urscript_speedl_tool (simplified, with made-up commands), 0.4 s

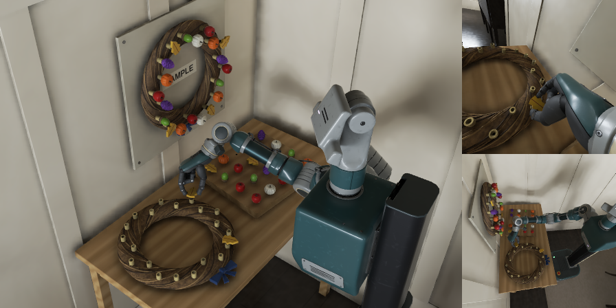R -123 1240 1355, -2 94 -35, -100 -4 -5, 18, tips 15 23 124, 15 68 125, 6 44 65, -10 41 58, -22 41 53. Base. Camera 1317, 0 62 78, 100 0 0

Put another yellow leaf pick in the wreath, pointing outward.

speedl(in_tool([-0.003, -0.001, 0.003, 0.00, 0.00, 0.00]), a=5)
rq_move(246)
set_thumb([0.000, -0.004, 0.000])
set_index([-0.001, 0.005, 0.002])
set_middle([0.000, 0.000, 0.000])
set_ring([0.000, 0.000, 0.000])
set_little([0.000, 0.000, 0.000])
set_base([0.000, 0.000, 0.000])
